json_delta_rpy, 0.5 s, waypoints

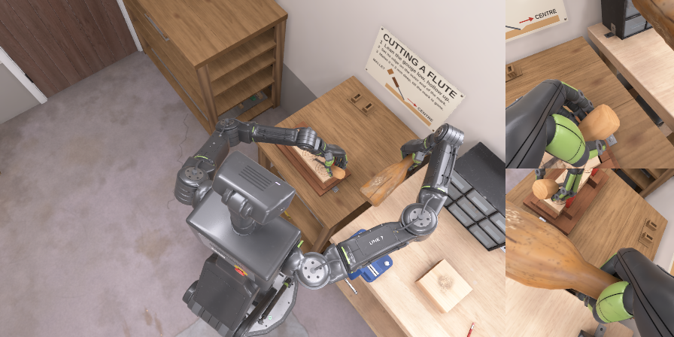R 583 -313 1084, -18 -34 -92, 27 88 -38, 0, tips 13 46 120, 21 44 123, 4 46 123, -12 47 122, -27 47 108. L 470 -99 986, -23 -38 -90, -91 42 6, 32, tips 15 -21 125, 22 -68 126, 4 -67 125, -12 -63 122, -27 -64 109. Base. Camera -173 -203 2278, 33 26 -91, 59 -81 -2

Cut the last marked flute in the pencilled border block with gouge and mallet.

{"right": {"position": {"x": -1.4, "y": 0.5, "z": 1.9}, "rotation": {"roll": 0.4, "pitch": 1.1, "yaw": 0.0}, "thumb": {"thumb_x": 13.4, "thumb_y": 35.4, "thumb_z": -22.8}, "index": {"index_x": -4.0, "index_y": -30.7, "index_z": -22.8}, "middle": {"middle_x": 1.3, "middle_y": -9.5, "middle_z": -6.2}, "ring": {"ring_x": 0.0, "ring_y": 0.7, "ring_z": 0.0}, "little": {"little_x": 0.4, "little_y": 0.0, "little_z": -0.2}}, "left": {"position": {"x": -0.4, "y": 0.3, "z": -1.2}, "grip": 0.18, "thumb": {"thumb_x": 4.3, "thumb_y": -39.4, "thumb_z": -14.5}, "index": {"index_x": -0.7, "index_y": 20.3, "index_z": -6.6}, "middle": {"middle_x": 0.3, "middle_y": 9.7, "middle_z": -3.0}, "ring": {"ring_x": 0.4, "ring_y": 5.0, "ring_z": -1.6}, "little": {"little_x": -0.1, "little_y": 0.0, "little_z": 0.0}}}
